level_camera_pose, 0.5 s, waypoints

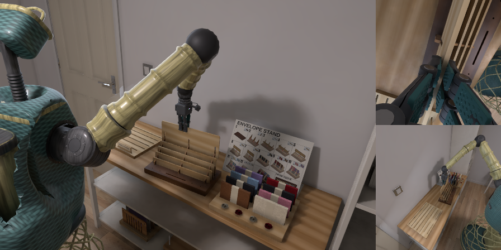R -1 709 1356, 0 100 -2, -49 -2 -87, 6. Base. Camera 1744, 1 45 89, 100 -3 0
R500677589500600498451498413006 B500500500

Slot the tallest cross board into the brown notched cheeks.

R500685589500600499451500413000
